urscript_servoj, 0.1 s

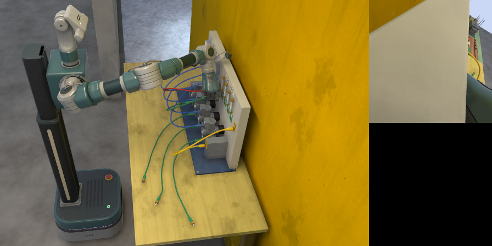R joints 112 8 -118 51 -88 98 -49, 699 -103 230, 19 10 -98, -2 -99 -11, 0, tips 18 37 105, 19 58 107, 6 45 63, -10 42 56, -22 42 51. Torso joints 624. Base. Camera 310 -1386 1295, 14 72 -68, 99 -15 5
servoj([1.9526, 0.1374, -2.0539, 0.8888, -1.5403, 1.7092, -0.8599])
rq_move(255)
set_thumb([0.018, 0.037, 0.105])
set_index([0.019, 0.058, 0.107])
set_middle([0.006, 0.045, 0.063])
set_ring([-0.010, 0.042, 0.056])
set_little([-0.022, 0.042, 0.051])
set_torso([0.624])
set_base([0.000, 0.000, 0.0000])

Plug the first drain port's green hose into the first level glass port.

servoj([1.9369, 0.1138, -2.0538, 0.8265, -1.5442, 1.7029, -0.8924])
rq_move(254)
set_thumb([0.020, 0.055, 0.094])
set_index([0.022, 0.039, 0.095])
set_ring([-0.011, 0.042, 0.057])
set_base([0.000, 0.000, -0.0002])
